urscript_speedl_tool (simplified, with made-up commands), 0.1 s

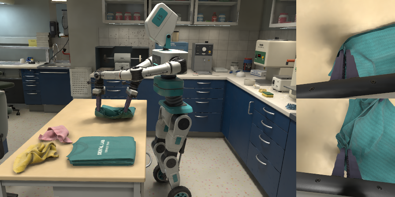R -159 559 1718, -32 94 -11, -33 0 94, 6. L -359 560 1731, -6 100 1, 21 0 98, 5. Base. Camera 1442, 0 26 97, 100 -2 0

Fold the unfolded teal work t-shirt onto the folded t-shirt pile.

right: speedl(in_tool([0.019, 0.027, -0.084, 0.00, 0.00, 0.00]), a=5)
right: rq_move(245)
left: speedl(in_tool([0.011, 0.023, -0.083, -0.02, -0.04, -0.12]), a=5)
left: rq_move(255)
set_base([0.000, 0.000, 0.00])
